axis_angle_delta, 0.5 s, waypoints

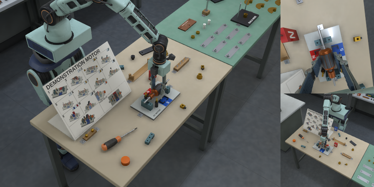R 569 143 74, 0 0 -100, 100 0 0, 46. Base. Camera 1276 -914 1301, -43 56 -71, 79 61 0

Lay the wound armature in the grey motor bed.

gripper: 3.7
base: 0.0 -0.1 0.0
